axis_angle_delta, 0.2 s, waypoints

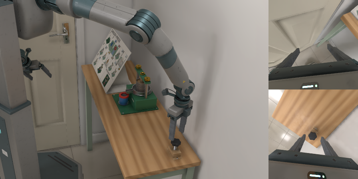R 226 -791 121, 1 0 -100, 99 -10 1, 70. L 317 284 -11, 58 6 -81, 47 -84 27, 128. Base. Camera -865 -1281 1059, 71 48 -52, 59 -81 5

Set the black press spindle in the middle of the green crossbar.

right position: -0.1 -0.3 -0.8; rotation: -0.66 0.52 0.54 0.6
left position: 0.0 0.0 0.0
base: 0.0 0.0 0.0
